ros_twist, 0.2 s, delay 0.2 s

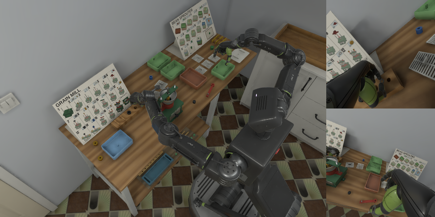R 439 -311 320, 4 25 -97, 98 -18 -1, 53, tips 15 0 125, 15 92 125, 7 44 74, -10 40 66, -21 39 60. L 736 95 35, 6 0 -100, -100 1 -6, 3, tips 18 -33 106, 19 -58 108, 6 -44 65, -10 -41 58, -22 -40 53. Base. Camera -21 680 1287, 40 -43 -81, -75 -67 -1

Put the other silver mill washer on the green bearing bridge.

right_twist: {linear: {x: 0.000, y: 0.000, z: 0.000}, angular: {x: 0.00, y: 0.00, z: 0.00}}
right_gripper: {position: 0.053}
right_thumb: {thumb_x: 0.000, thumb_y: 0.000, thumb_z: 0.000}
right_index: {index_x: 0.000, index_y: 0.000, index_z: 0.000}
right_middle: {middle_x: 0.000, middle_y: 0.000, middle_z: 0.000}
right_ring: {ring_x: 0.000, ring_y: 0.000, ring_z: 0.000}
right_little: {little_x: 0.000, little_y: 0.000, little_z: 0.000}
left_twist: {linear: {x: -0.065, y: -0.055, z: 0.188}, angular: {x: 0.00, y: 0.00, z: 0.00}}
left_gripper: {position: 0.000}
left_thumb: {thumb_x: 0.000, thumb_y: 0.000, thumb_z: 0.000}
left_index: {index_x: 0.000, index_y: 0.000, index_z: 0.000}
left_middle: {middle_x: 0.000, middle_y: 0.000, middle_z: 0.000}
left_ring: {ring_x: 0.000, ring_y: 0.000, ring_z: 0.000}
left_little: {little_x: 0.004, little_y: 0.006, little_z: 0.010}
cmd_vel: {linear: {x: 0.000, y: 0.000}, angular: {z: 0.00}}
